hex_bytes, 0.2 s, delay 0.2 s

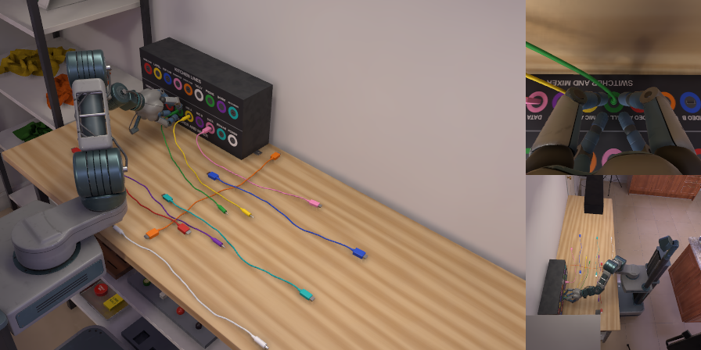R -264 950 1557, 56 53 64, -29 -60 75, 32, tips 0 -25 158, 25 0 157, 0 26 158, -27 0 158. Base. Camera 1026, 3 62 79, 100 -5 0

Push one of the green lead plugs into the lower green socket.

8097FB7F6800800800EAC8008388027D78008018007CE801827800803800800800
